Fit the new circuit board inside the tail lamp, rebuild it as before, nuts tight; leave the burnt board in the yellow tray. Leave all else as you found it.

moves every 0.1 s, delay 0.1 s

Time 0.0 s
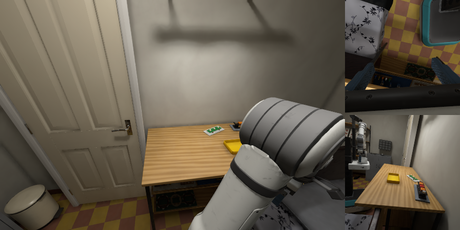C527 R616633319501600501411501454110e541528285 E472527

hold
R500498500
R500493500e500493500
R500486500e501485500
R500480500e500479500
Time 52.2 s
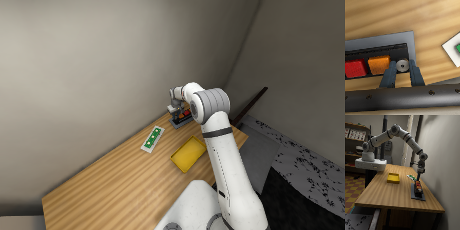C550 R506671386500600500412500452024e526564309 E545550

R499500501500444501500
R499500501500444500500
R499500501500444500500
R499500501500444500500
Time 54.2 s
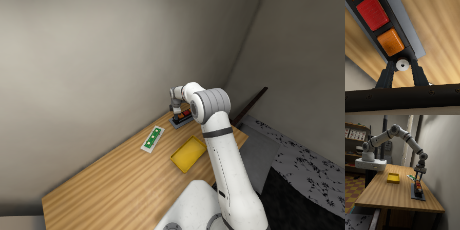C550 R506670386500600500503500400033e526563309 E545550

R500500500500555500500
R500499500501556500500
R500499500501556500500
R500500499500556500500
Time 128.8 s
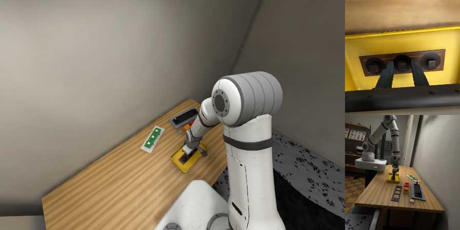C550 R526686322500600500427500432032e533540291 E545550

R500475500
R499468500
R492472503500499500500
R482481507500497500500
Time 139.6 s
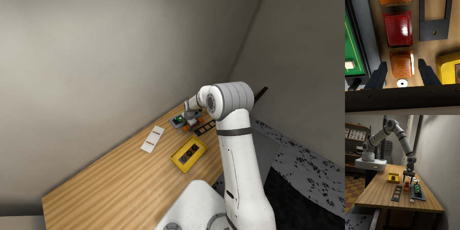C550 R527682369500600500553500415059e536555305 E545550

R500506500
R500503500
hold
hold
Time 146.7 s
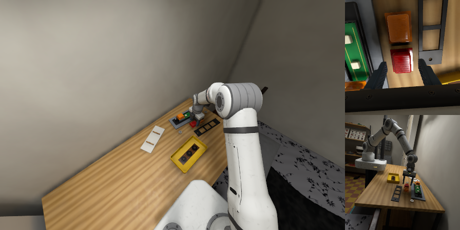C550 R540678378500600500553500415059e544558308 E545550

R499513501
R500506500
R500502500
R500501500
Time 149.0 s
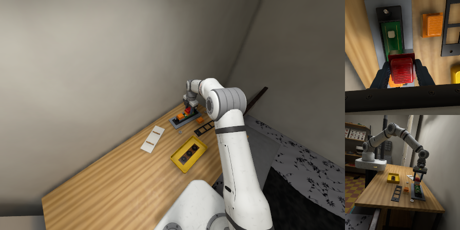C550 R530664396500600499553499415045e539566313 E545550

R496525505
R499523501
R500515500
R501507499
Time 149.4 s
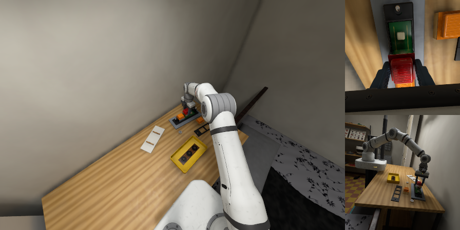C550 R528673400500600500553500415045e537574317 E545550

hold
R500500500
hold
hold
hold
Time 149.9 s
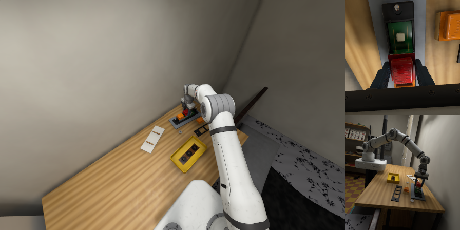C550 R528675400500600500553500415045e537575317 E545550

hold
R500500499
R499502499
R498503499
R498504499
R499504499
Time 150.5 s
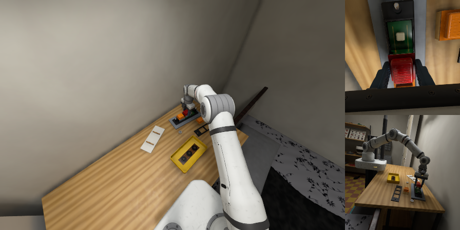C550 R528676400500600500553500415045e537575317 E545550

R500504499
R499504499
R499504499
R499503499
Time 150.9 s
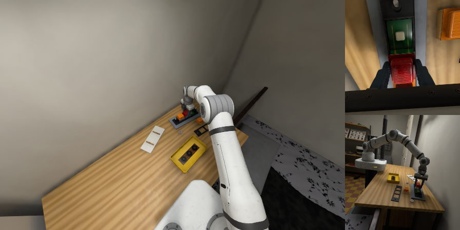C550 R527678399500600500553500415045e537576318 E545550

hold
hold
R500500500500500500514
hold
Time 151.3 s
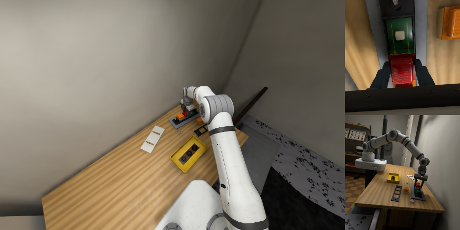C550 R527678399500600500553500415045e537576318 E545550

hold
hold
hold
hold
R500493500
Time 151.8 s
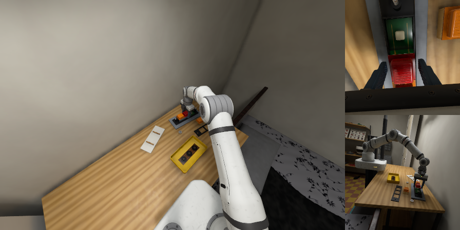C550 R527679399500600500553500415059e537576318 E545550

R500486500
R500477500
R502473499
R510479495
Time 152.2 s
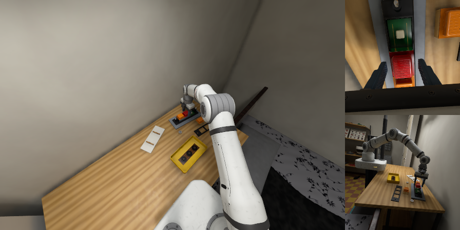C550 R527673399500600500553500415059e537573316 E545550

R520488491
R533495485
R543500481
R545507479
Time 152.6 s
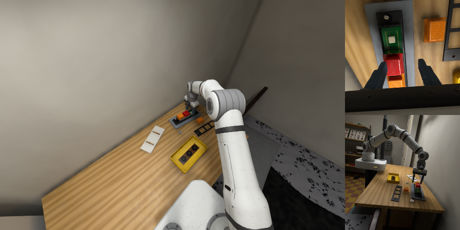C550 R535667395500600500553500415059e541566313 E545550

R541513481
R530516487
R518514492
R508508496
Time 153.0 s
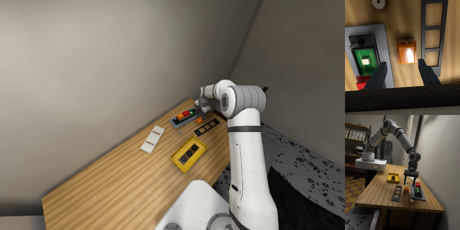C550 R552672388500600500553500415059e550561311 E545550

R502502499
hold
hold
hold
R500504500
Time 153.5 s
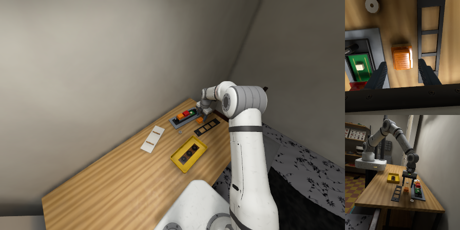C550 R554674387500600500553500415059e551562311 E545550

R500510500
R500518500
R500523500
R500520500
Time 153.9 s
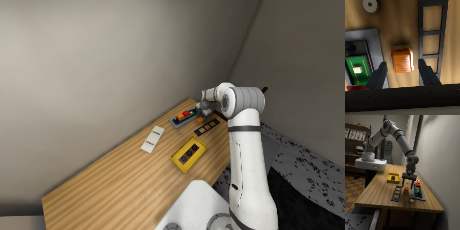C550 R554678387500600500553500415059e551564312 E545550

R500513500
R500506500
R500503500
hold
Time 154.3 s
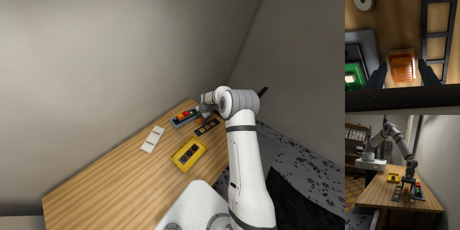C550 R554684387500600500553500415059e551568314 E545550

hold
R500500500500500500481
hold
hold
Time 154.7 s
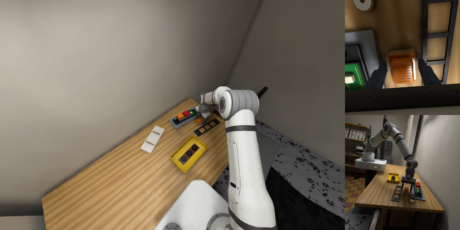C550 R554685387500600500553500415059e551568315 E545550

hold
hold
hold
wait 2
R500493500
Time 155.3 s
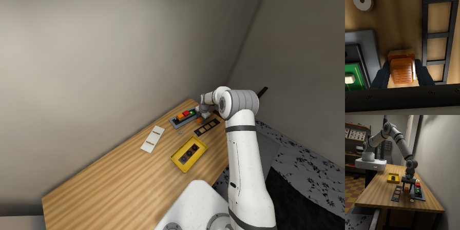C550 R554685387500600500553500415045e551568315 E545550

R498484502
R492469510
R486459519
R478459529
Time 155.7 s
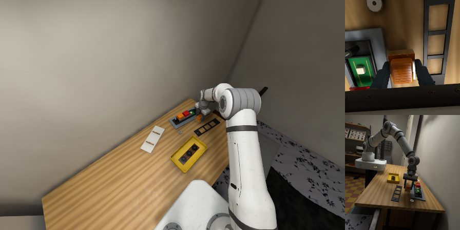C550 R552675390500600500553500415045e550565313 E545550

R473468536
R474483534
R479497527
R488513517
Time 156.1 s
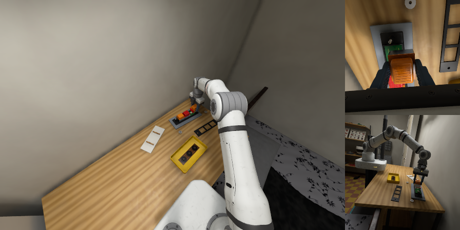C550 R542664404500600500553499415045e545571316 E545550

R495525508
R498526503
R499518500
R500508499
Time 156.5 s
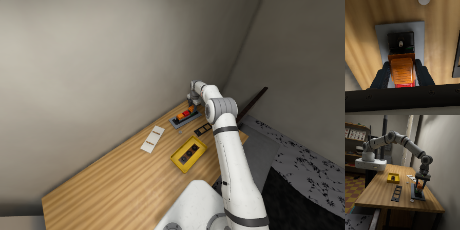C550 R540674407500600500553500415045e543581320 E545550

R500503499
hold
R500500500
hold
hold
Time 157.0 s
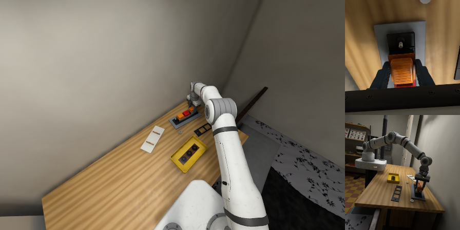C550 R540675407500600500553500415045e543582321 E545550

hold
R499500499
R499502499
R498503498
R498504498
R498504499
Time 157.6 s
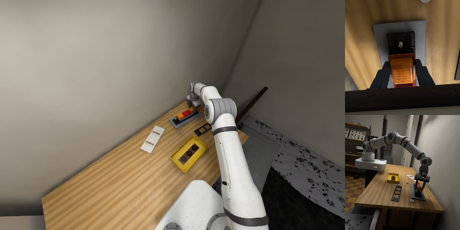C550 R539676407500600500553500415045e543582321 E545550

R499504499
R500504500
R500504500
R500503500
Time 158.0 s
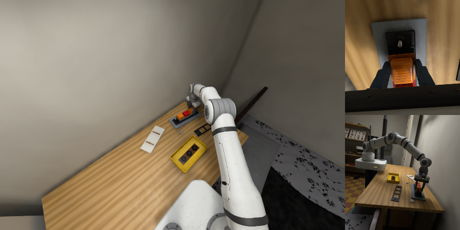C550 R539678406500600500553500415045e543583321 E545550

hold
hold
R500500500500500500514
hold
hold
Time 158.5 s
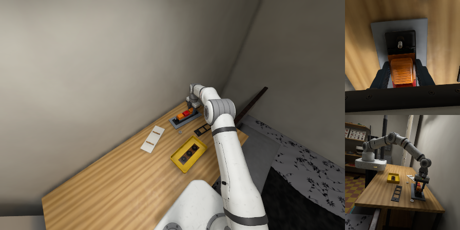C550 R539679407500600500553500415045e543584321 E545550

hold
hold
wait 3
R500493500
R500486500
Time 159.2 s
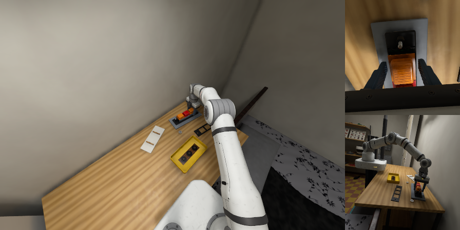C550 R539679407500600500553500415059e543584321 E545550

R500476499
R502471498
R507476493
R514487486500500500506
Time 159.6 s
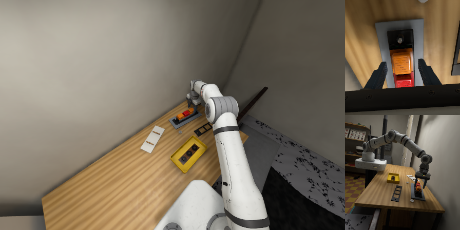C550 R539670406500600500553500415059e543578319 E545550

R523495475
R532499466
R539504459
R541510457
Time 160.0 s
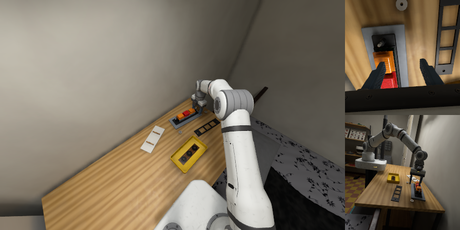C550 R548666396500600500553500415065e548566313 E545550

R538522460
R532530465
R523527475
R514518485
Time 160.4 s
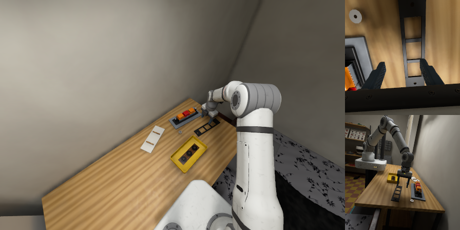C550 R564675379500600500553500415065e556557308 E545550

R506509493
hold
hold
hold
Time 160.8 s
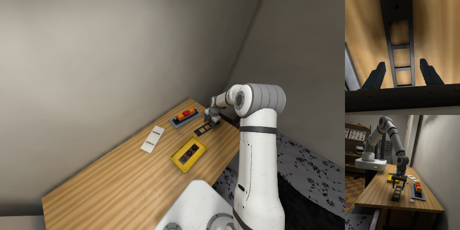C550 R568680375500600500553500415065e559558308 E545550

hold
R500507501
R500514501
R500517501
R500515500
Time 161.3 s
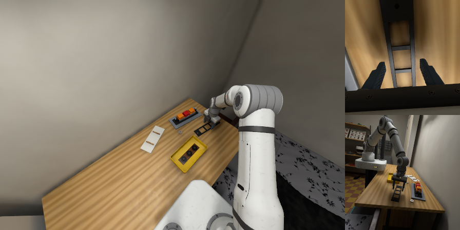C550 R568683375500600500553500415065e559560309 E545550

R500510500
R500504500
hold
R500500499500500500485
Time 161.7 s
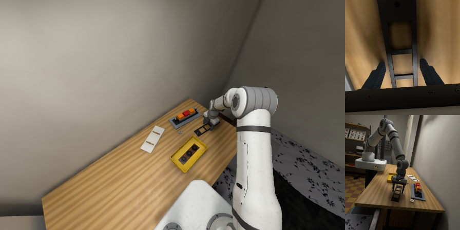C550 R568688376500600500553500415065e559563311 E545550

hold
R500500500
hold
hold
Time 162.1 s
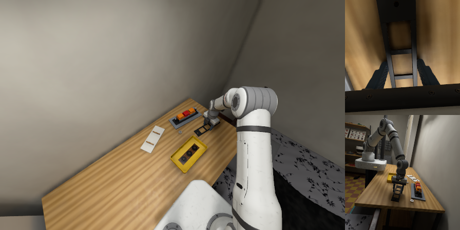C550 R568688375500600500553500415055e559563311 E545550

hold
R499493500
R497484502
R488470507
R478459513
